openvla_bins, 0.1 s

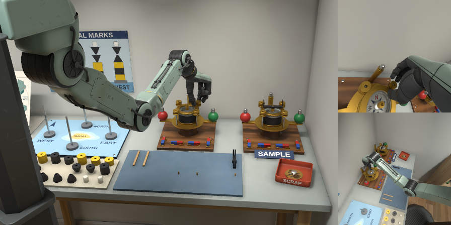R 124 -53 1681, 7 89 45, 68 -37 63, 31, tips 18 30 148, 31 80 150, 8 81 149, -13 49 75. Base. Camera 878, -6 -89 -46

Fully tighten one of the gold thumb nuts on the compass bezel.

128 128 128 127 106 116 68 128 128 128 128 128 128 128 127 129 128 128 128 128 128 128
